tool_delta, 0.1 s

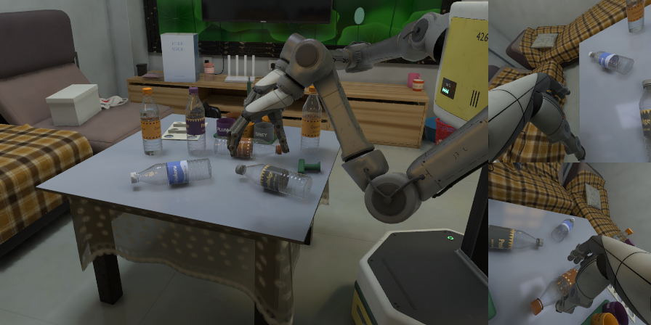R 74 367 1209, 1 100 0, -94 1 -35, 85, tips 11 2 135, 24 102 136, 6 105 135, -11 105 131. L 36 338 855, 0 100 0, 100 0 7, 104, tips 9 10 133, 25 -112 135, 6 -113 135, -11 -113 131. Base. Camera 1022, 0 40 92, 100 0 0

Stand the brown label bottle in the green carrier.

R481493506499501474506t499495499i500502499m500499500r500500500 L500500500500500500500
